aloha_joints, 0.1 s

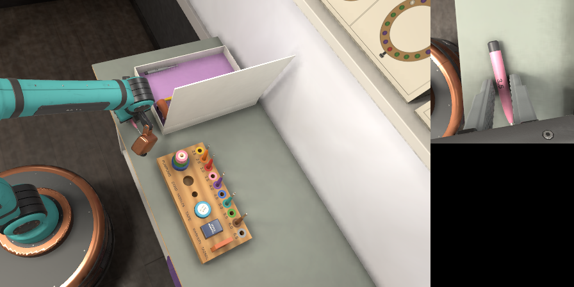R joints 7 -10 128 19 63 78, 513 13 796, 2 29 -96, 100 -7 0, 20. Camera 230 -516 1743, 43 25 -87, 74 -64 18
[0.114, -0.168, 2.237, 0.330, 1.107, 1.369, 0.18]

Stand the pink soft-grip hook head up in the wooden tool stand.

[0.202, -0.148, 2.251, 0.529, 1.164, 1.191, 0.18]
